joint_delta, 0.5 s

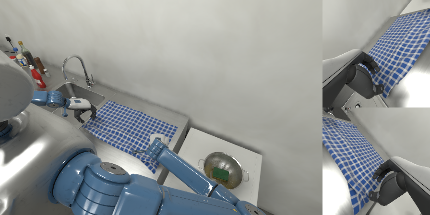R joints 37 61 -77 134 16 -60 59, 496 -177 166, 2 0 -100, 91 40 2, 47, tips 21 33 177, 33 102 178, 9 101 178, -14 57 94, -30 55 85. L joints 1 78 -36 126 37 -38 35, 512 370 159, 0 0 -100, -91 40 0, 48, tips 21 -32 176, 34 -101 178, 9 -101 177, -14 -57 94, -30 -55 85. Torso joints 635. Camera -10 -437 1149, 63 29 -72, 45 -89 3

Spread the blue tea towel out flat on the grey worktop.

R592523455465666639275501t500499500i500500500m500501500r500500500l500500501 L596518435466766550152501t500500500i500500500m500500500r499500500l500500500 T501
